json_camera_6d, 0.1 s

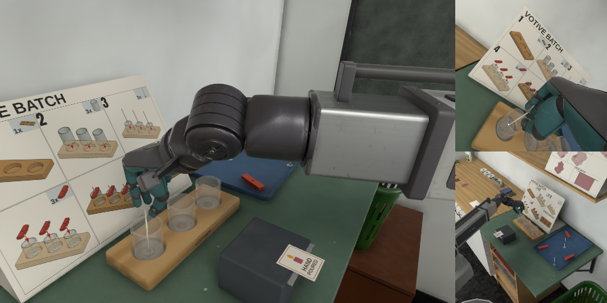R -137 85 502, -16 82 55, -75 -46 47, 14, tips 14 27 122, 21 59 122, 4 53 122, -9 32 78, -19 33 70. Camera 426, 5 -90 -43
{"arm": {"position": [-0.137, 0.085, 0.502], "rotation": [-0.637, 0.338, -0.693, -0.754, -0.463, 0.466], "gripper": 0.014, "thumb": [0.014, 0.027, 0.122], "index": [0.021, 0.059, 0.122], "middle": [0.004, 0.053, 0.122], "ring": [-0.009, 0.032, 0.078], "little": [-0.019, 0.033, 0.070]}}

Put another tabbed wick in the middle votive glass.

{"arm": {"position": [-0.137, 0.075, 0.497], "rotation": [-0.637, 0.339, -0.693, -0.754, -0.463, 0.466], "gripper": 0.014, "thumb": [0.014, 0.026, 0.122], "index": [0.021, 0.059, 0.123], "middle": [0.004, 0.053, 0.122], "ring": [-0.009, 0.031, 0.078], "little": [-0.018, 0.032, 0.071]}}
